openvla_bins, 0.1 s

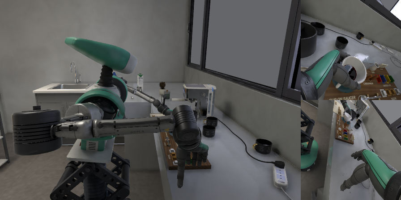R 106 214 583, -1 97 25, 43 -22 88, 96, tips 15 -12 123, 21 106 124, 4 106 125, -13 107 122, -28 104 102. L 182 158 1212, 15 70 -70, -97 -4 -25, 89, tips 15 10 123, 21 -99 126, 4 -90 125, -12 -92 121, -28 -94 108. Base. Camera 1395, 1 -97 -25

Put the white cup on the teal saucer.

128 128 128 128 128 128 255 128 128 128 128 128 128 128 128 128 128 128 128 128 128 128 128 130 129 128 128 130 198 128 128 128 128 128 128 128 128 128 128 128 128 128 128 128 128 128 128
